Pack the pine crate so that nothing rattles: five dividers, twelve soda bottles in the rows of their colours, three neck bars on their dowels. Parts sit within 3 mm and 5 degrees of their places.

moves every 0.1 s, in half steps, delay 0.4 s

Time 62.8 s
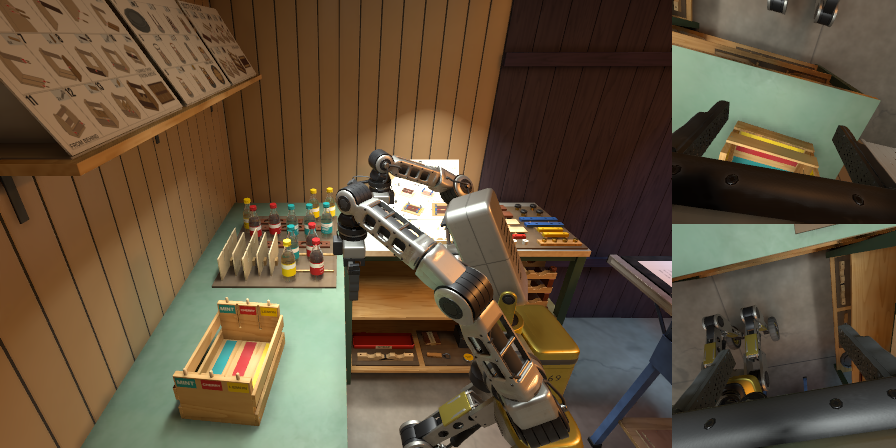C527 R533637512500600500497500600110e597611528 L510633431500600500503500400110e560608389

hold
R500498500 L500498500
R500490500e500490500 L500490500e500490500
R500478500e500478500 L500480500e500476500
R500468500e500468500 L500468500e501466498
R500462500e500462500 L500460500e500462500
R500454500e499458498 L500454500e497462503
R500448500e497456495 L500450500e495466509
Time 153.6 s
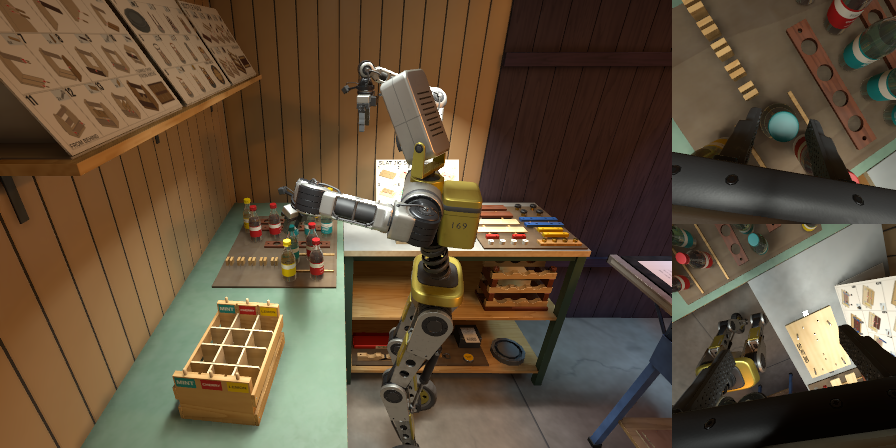C527 R528583625500600500523500597110e594557624 L455668568469590531570500572048e484600482

L500500500500500500460
L500500500500500500490
L500486500499500502490
L500462500499500502490
L499430502500500500500
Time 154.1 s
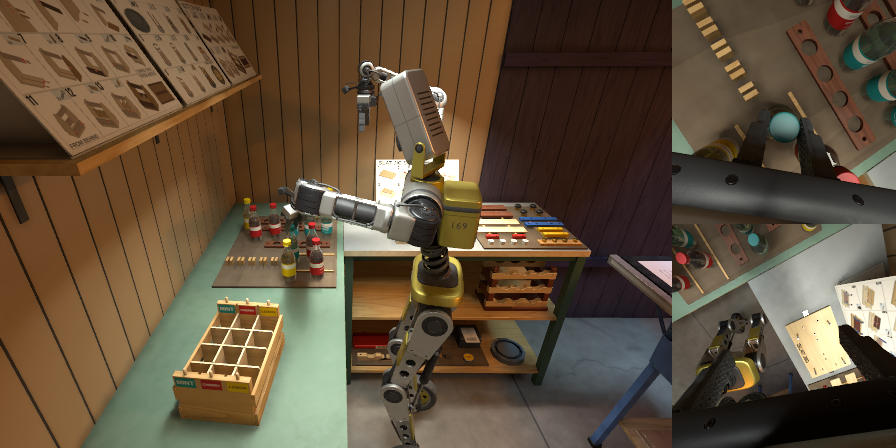C527 R528583625500600500523500597110e594557624 L455668568469590531570500572028e484600482

L500408500
L499394496
L498390491
L494396477502494501500
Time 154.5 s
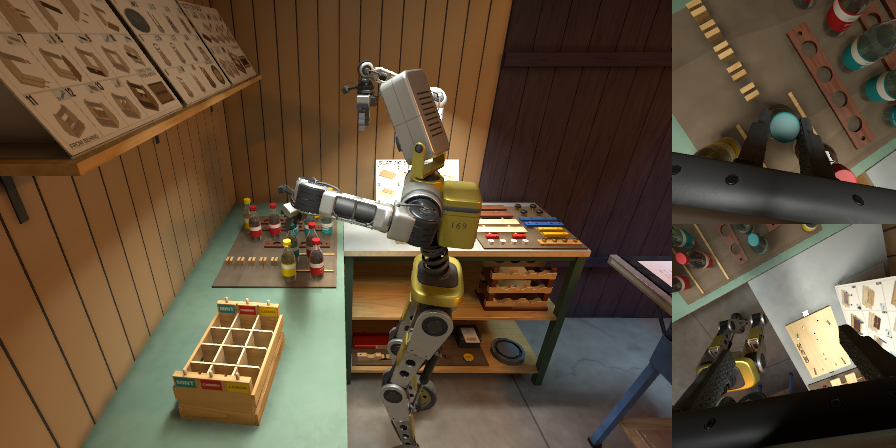C527 R528583625500600500523500597110e594557624 L455663568468590530570501572028e485597481

L485404456502488501500e514452466
L479420436499486502500e514458452
L475438418499484502500e511470439
L471458406500480500500e510482428
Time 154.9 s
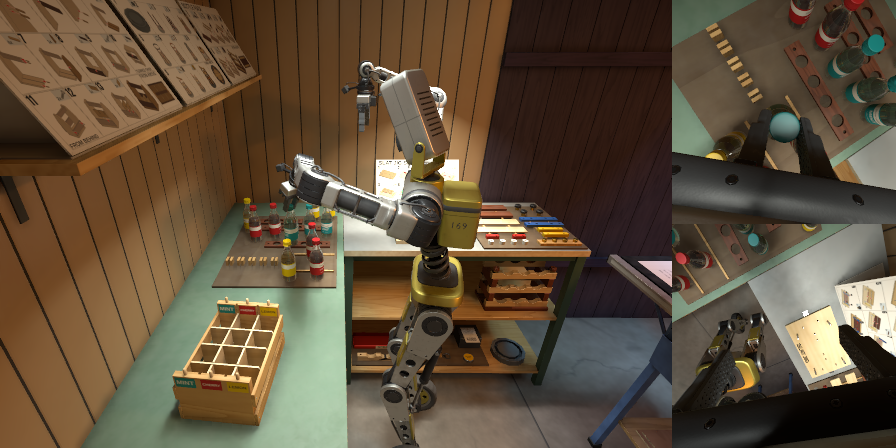C527 R528583625500600500523500597110e594557624 L455640566469590530569500572028e487587478

L468472399500478500500e511490424
L469486396500478500500e511498424
L469494396500476500500e513504425
L467498395500476500500e516506430
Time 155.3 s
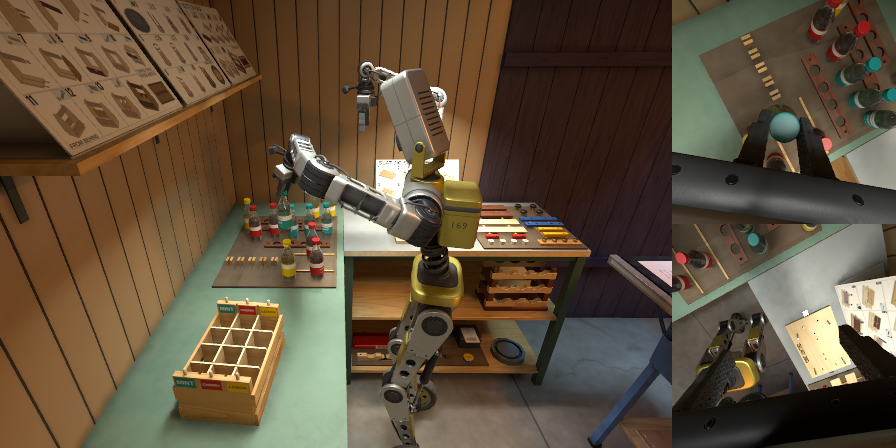C527 R528583625500600500523500597110e594557624 L450624551465590526560501580028e490580465

L468500393500478500500e519508433
L469500396500478500500e521510435
L469498396500478500500e521512441
L469498396500476500500e522514446
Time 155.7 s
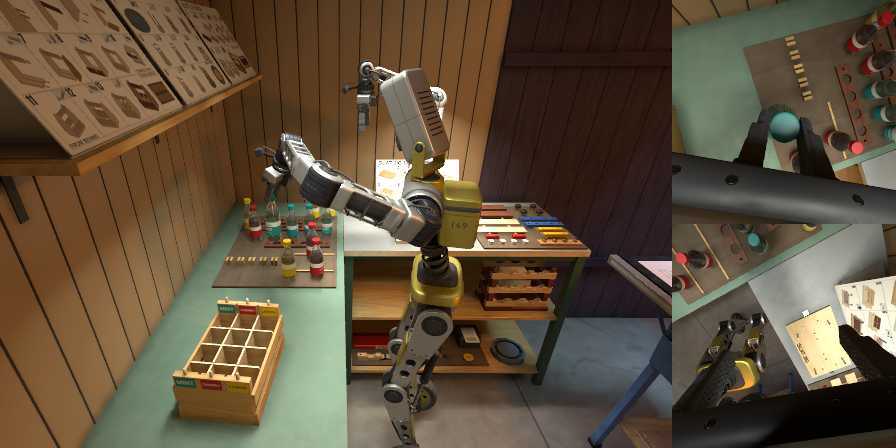C527 R528583625500600500523500597110e594557624 L442622524460590519543500590028e493580448

L470500394500476500500e520516452
L469498396500478500500e521514454
L468498393500478500500e522514458
L469498396500476500500e521514464
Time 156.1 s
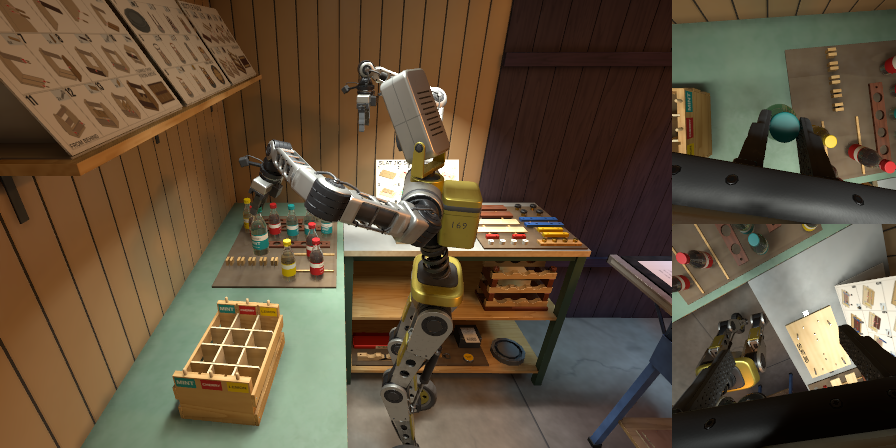C527 R528583625500600500523500597110e594557624 L436622504458590513529500596028e498583435

L469498396500478500500e519514468
L471500398500478500500e516514473
L472500401500478500500e515512477
L477500414500482500500
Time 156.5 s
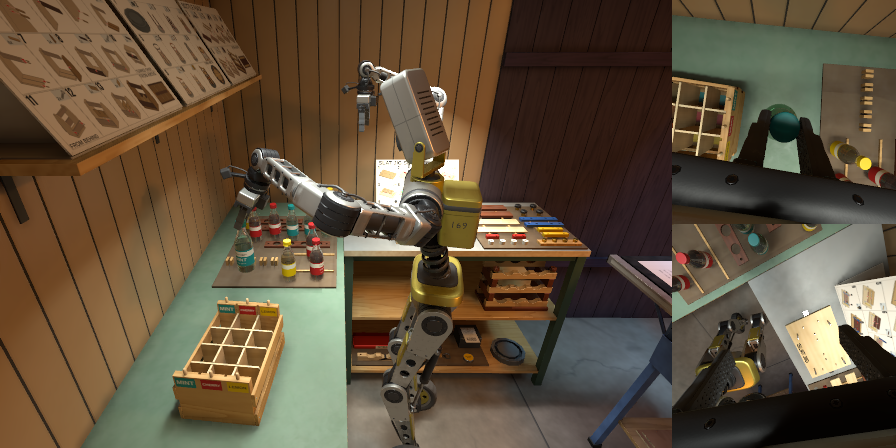C527 R528583625500600500523500597110e594557624 L429622480457590505512500599028e503587425

L481498434499486502500
L488498461499490502500
L496496486500496500500
hold
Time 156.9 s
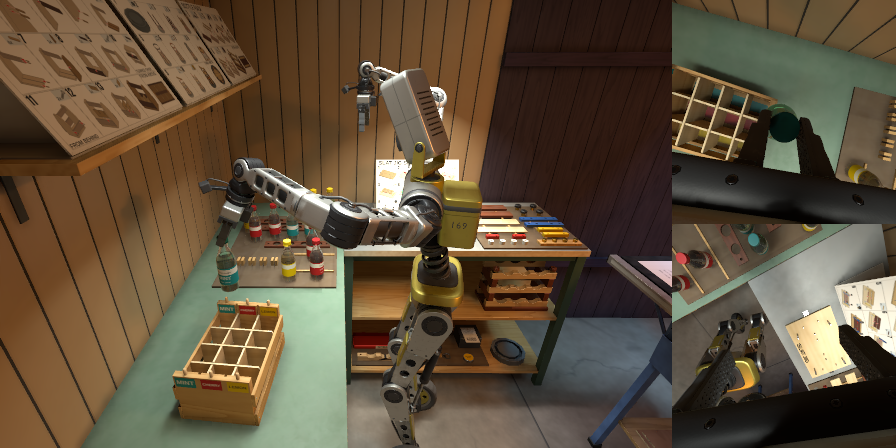C527 R528583625500600500523500597110e594557624 L423623457457590498495500600028e506589420

hold
L502498501
L502512501
L501536502
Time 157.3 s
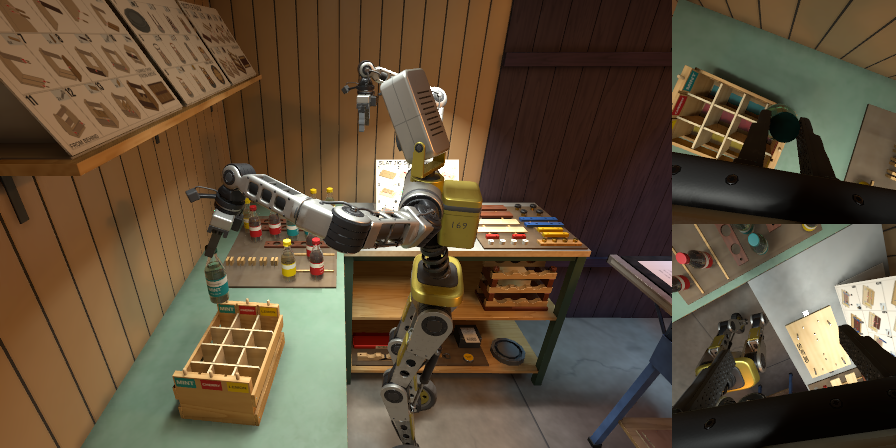C527 R528583625500600500523500597110e594557624 L420623450457590496489500599028e506590420

L501558502
L499572502
L500570500
L502558501
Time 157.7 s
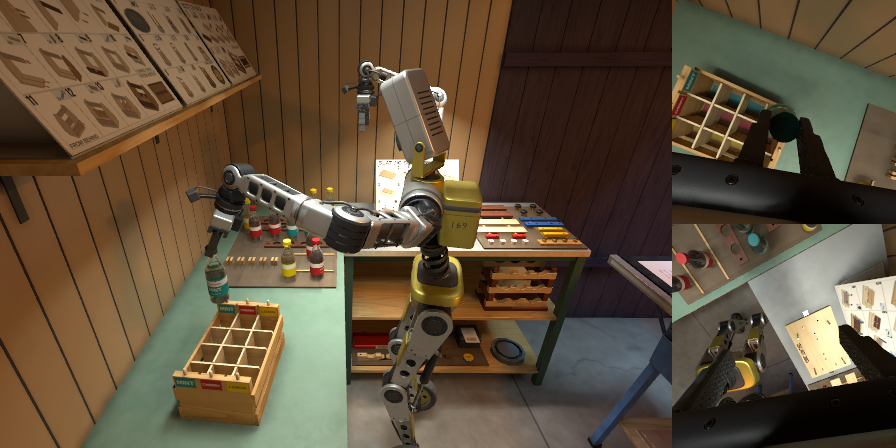C527 R528583625500600500523500597110e594557624 L420625450457590496489500599028e506592419

L502552501
L502558501498500499500e499514498
L502568501e499516498
L500576500e496520499
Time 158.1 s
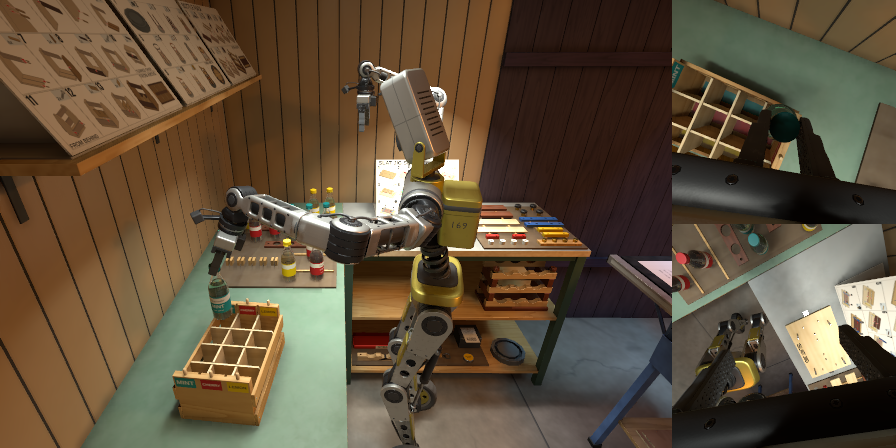C527 R528583625500600500523500597110e594557624 L420640451456590496489500599028e506597416

L500572500e496518501
L502556501e496516501
L502536501e498512499
L502520501e498504501
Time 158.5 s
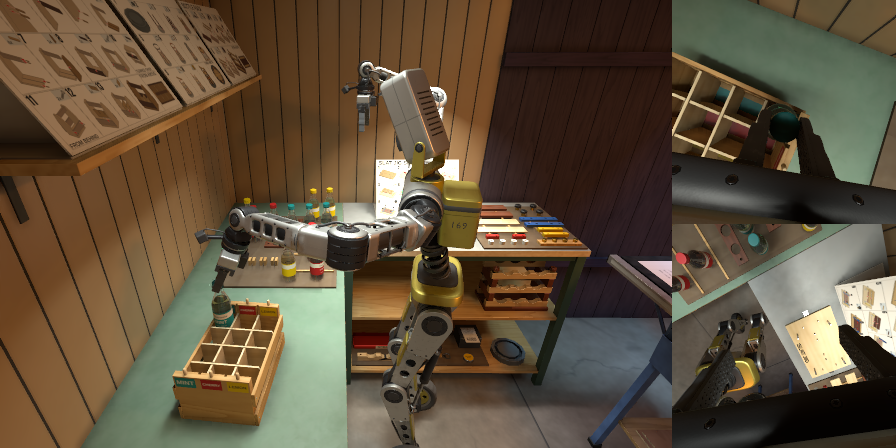C527 R528583625500600500523500597110e594557624 L420655451456590495489500599028e506601416

L502508501
hold
L500500500
hold
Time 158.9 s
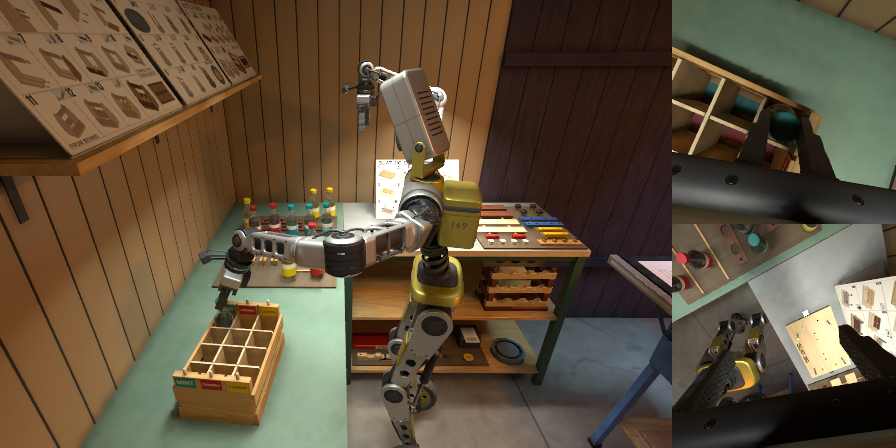C527 R528583625500600500523500597110e594557624 L420667451457590495490500599028e505604416

hold
L500502500502500501510
L500502500500500500509
L500502500500500500500
hold
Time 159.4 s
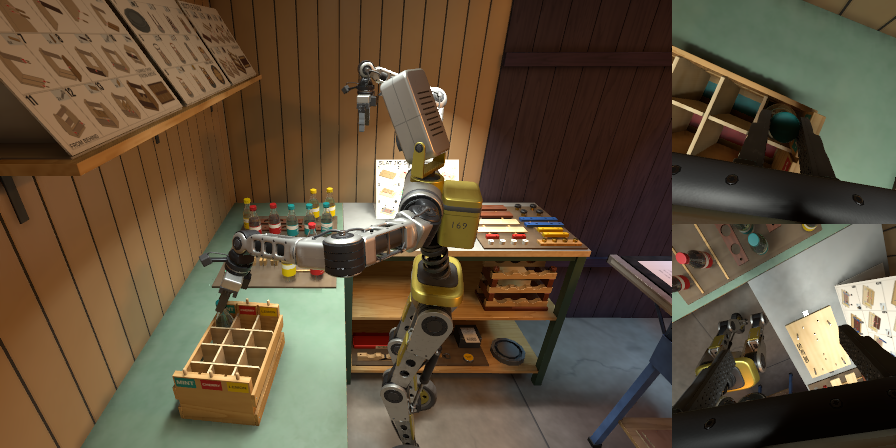C527 R528583625500600500523500597110e594557624 L420667451457590495490501599028e505604416

L500486500
L500458500
L509442513500504500500
L526442534499510498500
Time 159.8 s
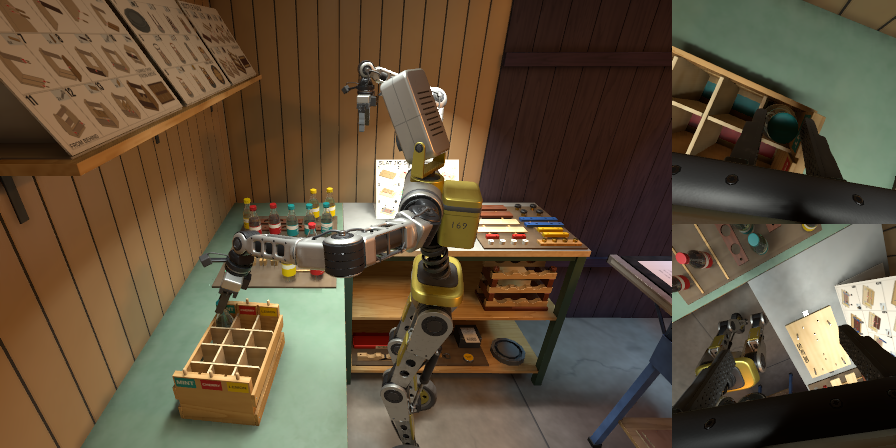C527 R528583625500600500523500597110e594557624 L420667451457590495490500599037e505604416

L540458557499516498529
L551482577499522496500
L558498587499524496500e496488507
L562502590497524495500e490484514
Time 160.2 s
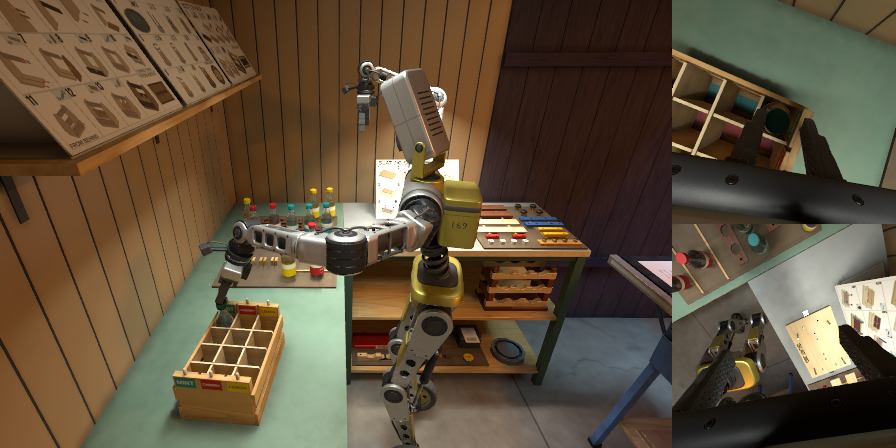C527 R528583625500600500523500597110e594557624 L424655456457590497495500600038e506601416

L562502590497526495500e486482519
L560502588499526496500
L560504588500526494500
L562504588500524494500
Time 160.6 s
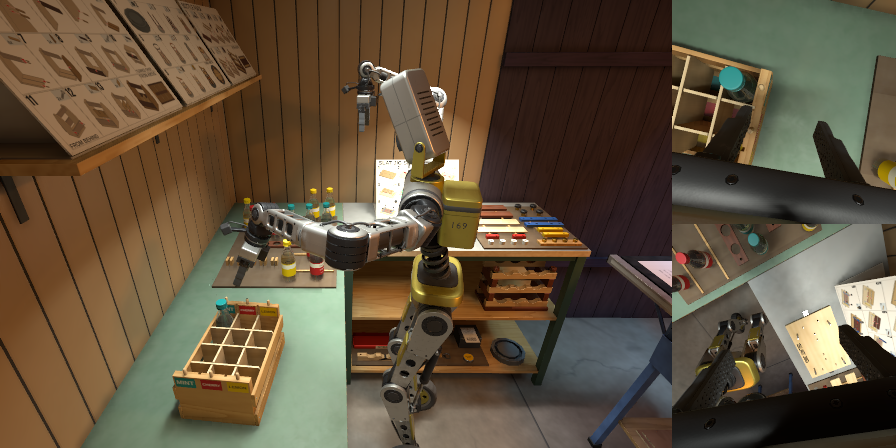C527 R528583625500600500523500597110e594557624 L435654473459591503511502599066e505598417

L562504590499524496500
L562502588499526496500
L562502588499526496500e471482550
L560502588499526496500e471478558
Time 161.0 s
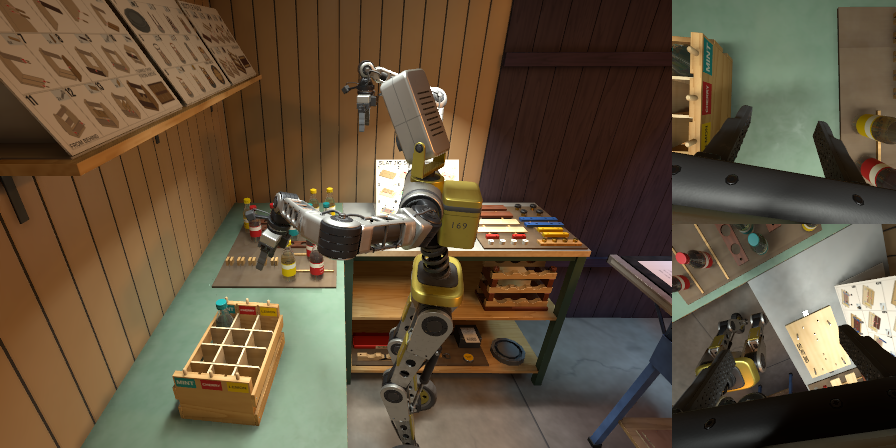C527 R528583625500600500523500597110e594557624 L449655493464593509530502595066e501595423

L560502588499526496500e472482563
L562502588499526496500e474484570
L561502586499524496500
L559502583499524496500
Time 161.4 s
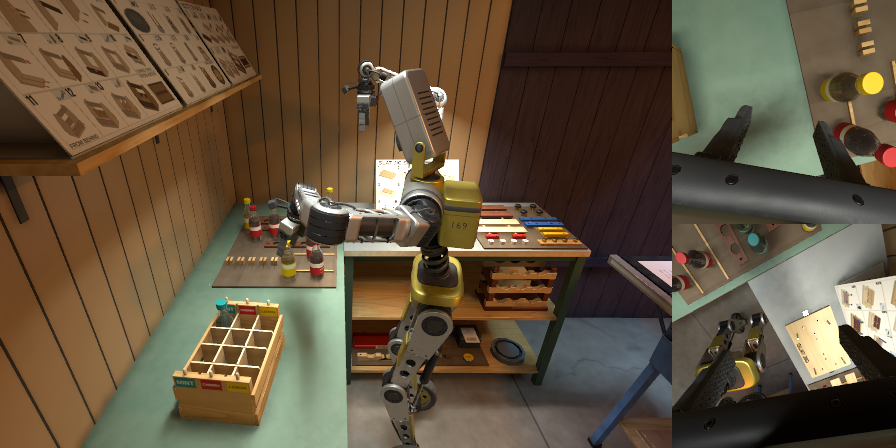C527 R528583625500600500523500597110e594557624 L463655512469594515548502588066e494591435

L550502572499520496500
L537502554499516496500
L522502531501510498500
L509500513
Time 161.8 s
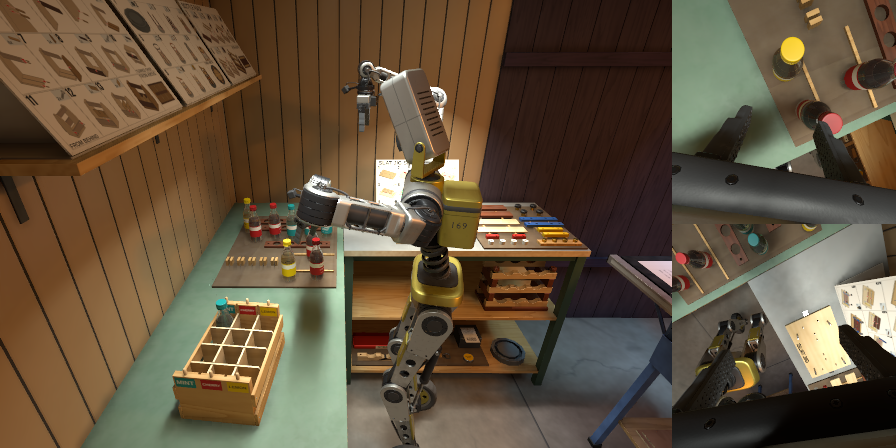C527 R528583625500600500523500597110e594557624 L476656532475595519564501577066e489589451

hold
hold
L501500498
L499510502501500498482
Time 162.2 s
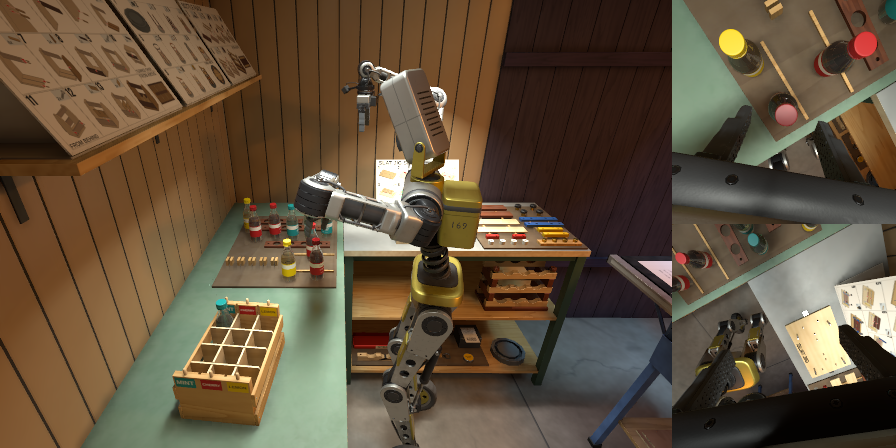C527 R528583625500600500523500597110e594557624 L482656540478595521570501571066e487589458

L498524506
L498538508
L498546506
L499544502
L500532500
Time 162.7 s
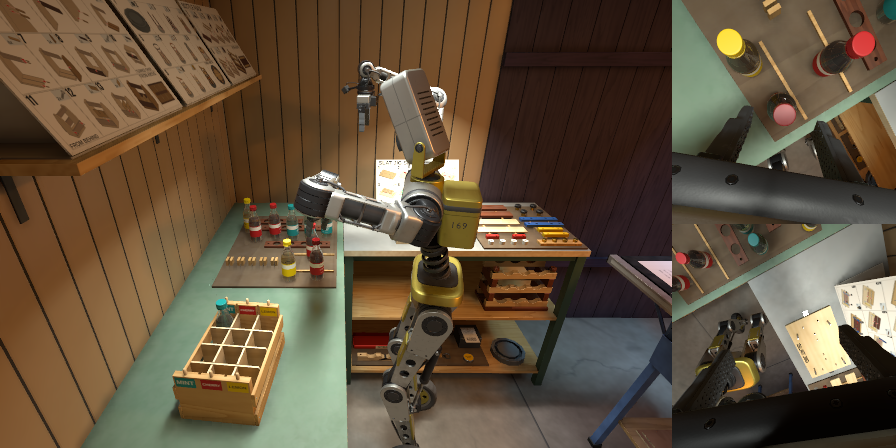C527 R528583625500600500523500597110e594557624 L482659540479596521570500571048e486590459

L500518500e498502506
L500508500
hold
hold
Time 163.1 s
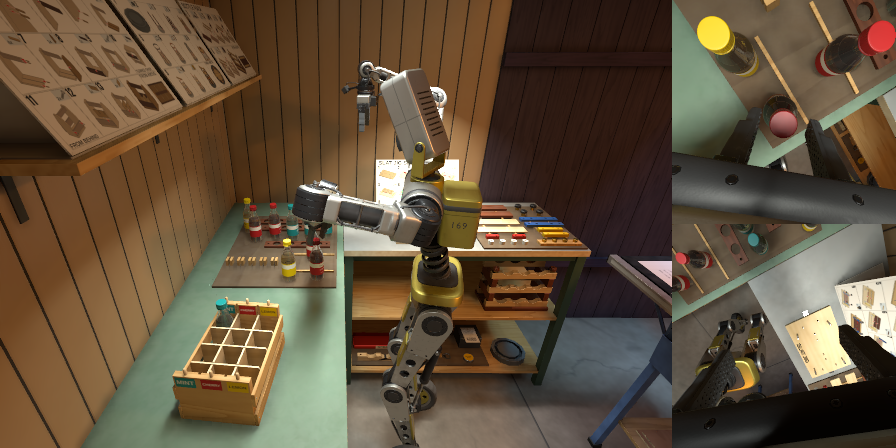C527 R528583625500600500523500597110e594557624 L481667541479596521570500571048e485595461

hold
L500500500500500500460
L500500500500500500460
L500500500500500500460
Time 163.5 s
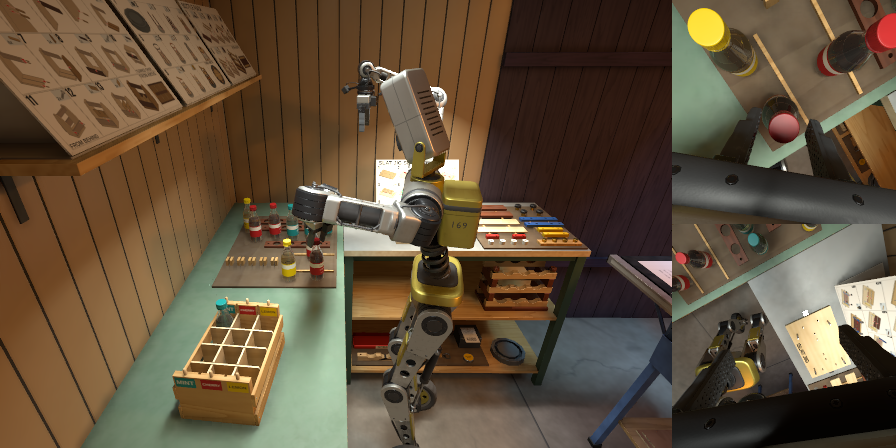C527 R528583625500600500523500597110e594557624 L481669541479596521570500571048e485594461

hold
hold
L500500500500500500472
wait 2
L500486500
L500462500
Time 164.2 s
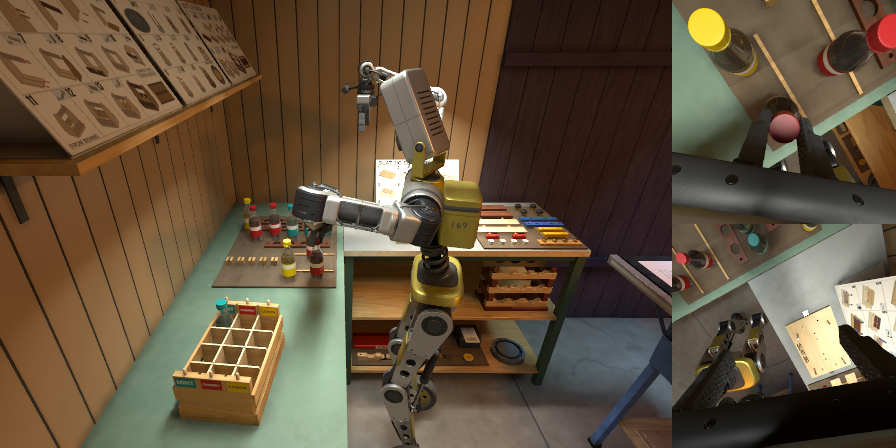C527 R528583625500600500523500597110e594557624 L481669541479596521570500571028e485594461

L498430499
L497408495499498502500
L492398485499494502500
L487398473502492501500
L479404459502488501500e528462454
